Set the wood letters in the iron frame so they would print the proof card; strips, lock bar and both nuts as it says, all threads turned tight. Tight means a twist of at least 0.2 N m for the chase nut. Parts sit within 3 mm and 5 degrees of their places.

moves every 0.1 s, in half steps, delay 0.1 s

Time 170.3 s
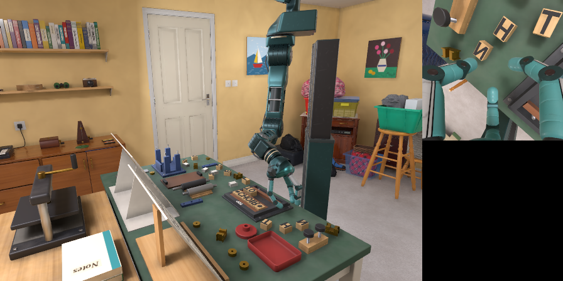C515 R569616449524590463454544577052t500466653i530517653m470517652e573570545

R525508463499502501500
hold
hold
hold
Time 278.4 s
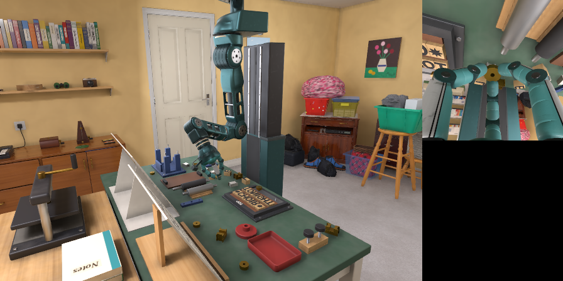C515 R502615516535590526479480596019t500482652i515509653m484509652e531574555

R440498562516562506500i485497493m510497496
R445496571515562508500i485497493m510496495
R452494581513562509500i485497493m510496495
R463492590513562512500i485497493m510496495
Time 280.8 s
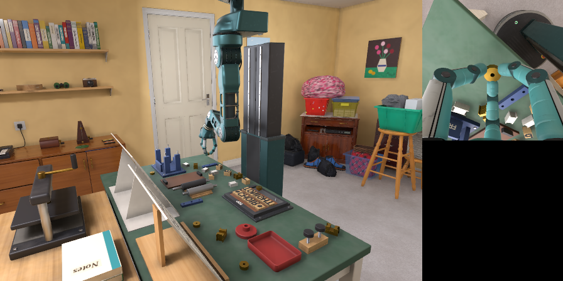C515 R492623622500600499564499423019t500482652i515509652m484509652e521574546

Rt500506498i489498496m506498498
R500504500i489498496m506498498
R500516500i489498496m507498498
R500528500i489498495m507497497
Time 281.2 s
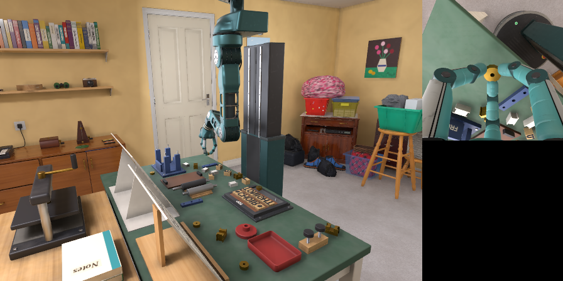C515 R492624622500600500564500423020t500481652i516509653m484510652e521574546

R500530500i489498495m507497497
R500526500i489498495m507497497
R501518499i489498496m507497497
R501512499i489498496m507497497
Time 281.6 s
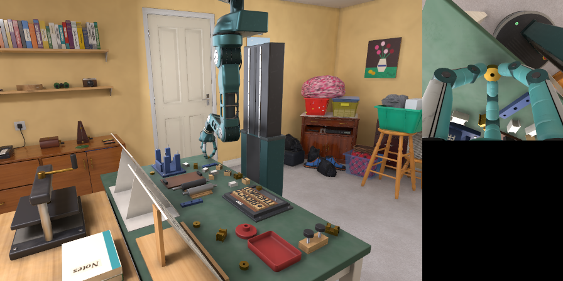C515 R492630622500600500564500423020t500481652i515509652m484509652e521574545

Ri489498496m507497497
Ri489498496m507498497
Ri489498495m507498497
Ri489498495m507498497
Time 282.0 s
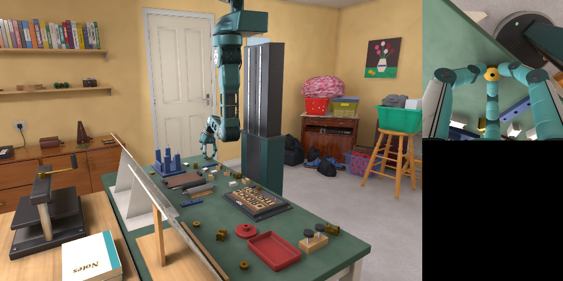C515 R492631622500600500564500423020t500481652i516509653m484509652e521574545

R500500500t500505498i492498497m505498498
Rt500502499i497499499m502499499
Rt500499500i501500500m499500500
Ri501501500m499501500
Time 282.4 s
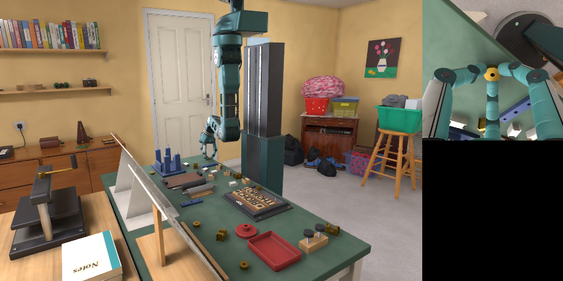C515 R492631622500600500564500423021t500481652i516509653m483510652e521574545

Rt500498500i502501500m498501500
Rt500497500i502501500m498501500
Rt500495500i505503500m496502500
Rt500497500i504502500
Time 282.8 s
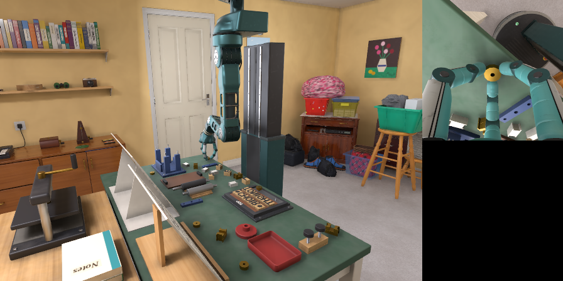C515 R492631622500600500564500423025t500479653i518510653m482511652e521574545

Rt500498500
hold
hold
hold
R500476500
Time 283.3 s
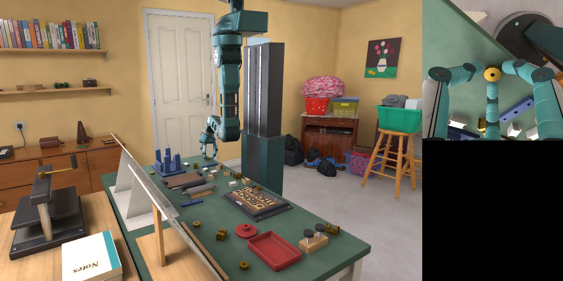C515 R492631622500600500564500423033t500475653i522513653m478512652e521574545

R499456499500498500500t500498500i502501500m498501500
R497460492506486500500
R492480482510472498500
R487486470515456498500
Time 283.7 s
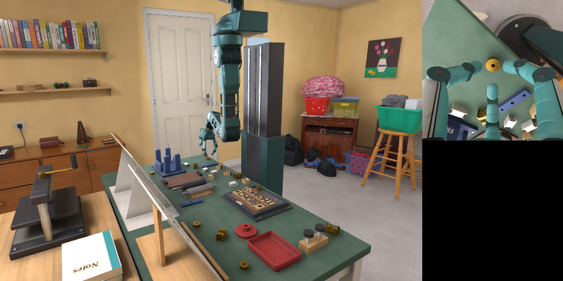C515 R492624621500600503569502428036t500474653i523513653m477513652e521574544

R485484463520446496500
R483482456522442496500
R482482452522440496500
R481484449523440499500
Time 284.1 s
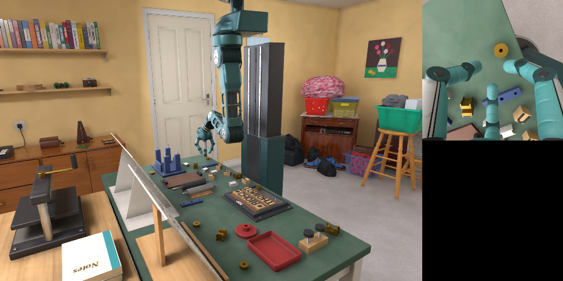C515 R488620612499598520593508465037t500473653i523514653m477513653e526573532

R480486447523440499500
R480488447521440497500
R478488446521440497500
R478490446521440497500
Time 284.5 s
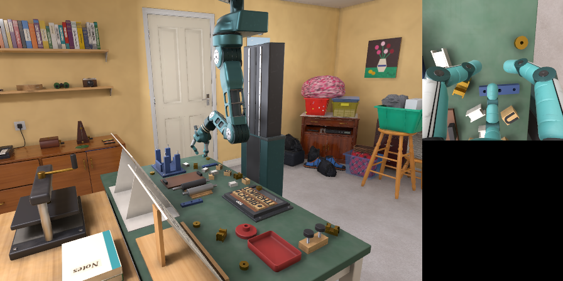C515 R484617603491594532600508504037t500473653i524514653m477514653e529571524

R480492445521440497500
R480494445521438500500
R480496445521438500500
R481498446521440500500
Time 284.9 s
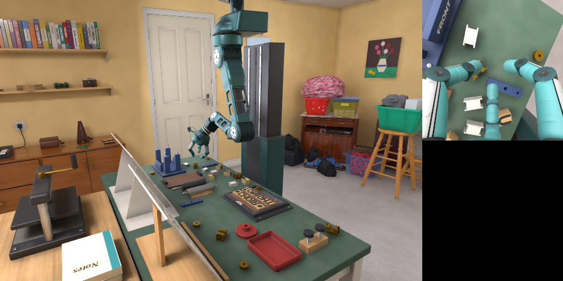C515 R479615589474588540585501553037t500473653i524514653m477514653e534566515

R483498447521440500500
R484500449520440502500
R483500447520438502500
R480498447520440504500
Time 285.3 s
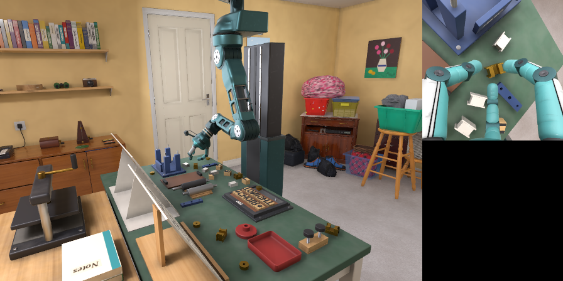C515 R474615578456582538554491583037t500473653i524514653m477514653e538564512

R479496449520440507500
R479498452519438506500
R482500452519438506500
R483502450516438506500
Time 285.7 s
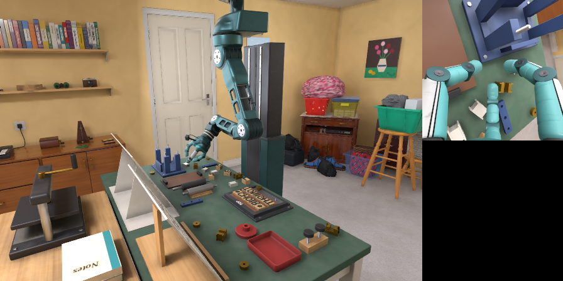C515 R470614568440575527519480596037t500473653i524514653m477514653e541564512

R486502447515438508500
R486502450515438508500
R486502450515438508500
R484500451513438509500
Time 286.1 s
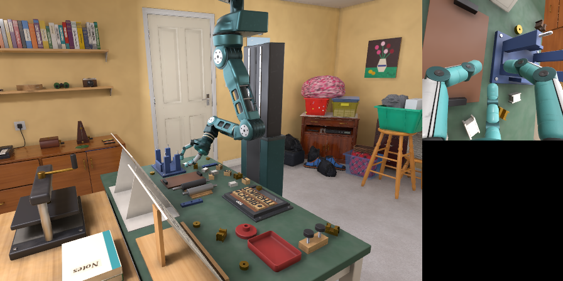C515 R466614555428569502472467590037t500473653i524514653m477514653e544565519

R486500455513442509500
R491500474507464507500
hold
R499500499
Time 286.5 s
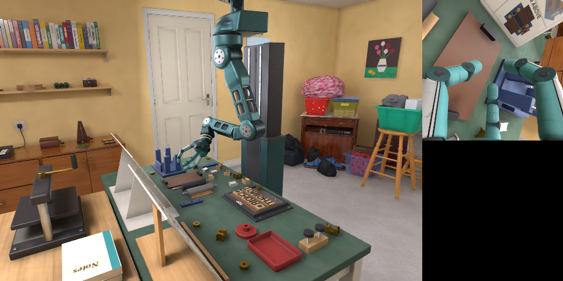C515 R464614549426566486450461577037t500473653i524514653m477514653e545567524

R499500499500500500500
hold
R499500499501496501500
R493500483506476505500
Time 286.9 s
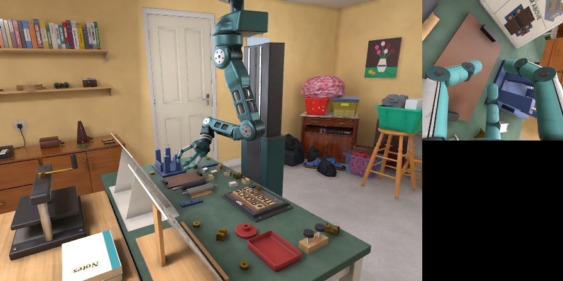C515 R464614548426566486450460577037t500473653i524514653m477514653e545567524

R485500465510452509500
R479500455515440513500
R476500455515440516500
R475500453515440516500
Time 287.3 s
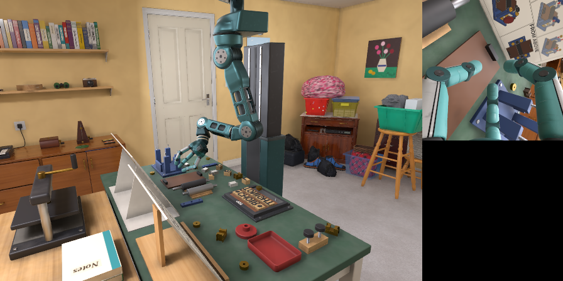C515 R461614541429562467431450553037t500473653i524514653m477514653e544569531

R474498451515440516500
R478498446514440518500
R485498441514440518500
R499498435515440516500
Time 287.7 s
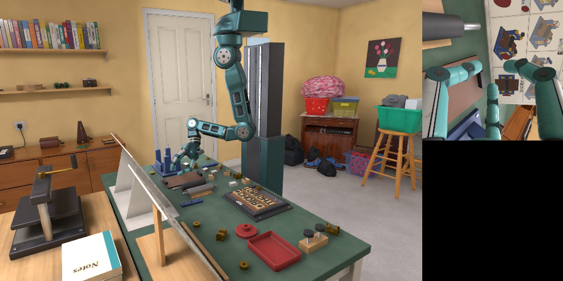C515 R456614527443559442424436509037t500473653i524514653m477514653e538572543

R511500430516440515500
R523502429519440514500
R527504430519440514500
R526504429519442514500
